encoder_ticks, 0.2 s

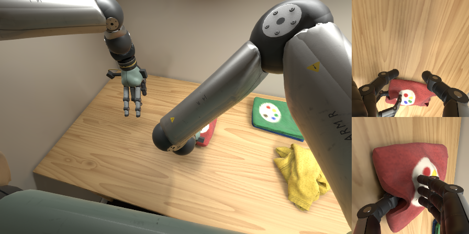R joints 111 -17 -129 114 -74 -26 -127, 491 3 43, 66 -13 -74, 73 -15 67, 26, tips 0 -23 145, 23 21 147, 0 21 147, -23 21 147. L joints 116 43 -116 100 -72 21 -34, 548 231 153, 0 -13 -99, 100 0 0, 41, tips 0 30 145, 23 -103 129, 0 -29 147, -23 -103 129. Torso joints 660. Base. Head 10 52. Camera 129 15 599, 60 10 -79, 17 -99 0
3311,1852,579,3343,1211,1754,605,26,0,-23,145,23,21,147,0,21,147,-23,21,147,3370,2532,723,3182,1225,2293,1665,41,0,30,145,23,-103,129,0,-29,147,-23,-103,129,660,0,0,2048,2161,2639

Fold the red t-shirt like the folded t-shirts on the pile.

3311,1851,580,3342,1210,1755,604,31,0,-26,145,23,24,147,0,23,147,-23,23,147,3370,2532,723,3182,1225,2293,1665,41,0,30,145,23,-103,129,0,-29,147,-23,-103,129,660,0,0,2048,2160,2639
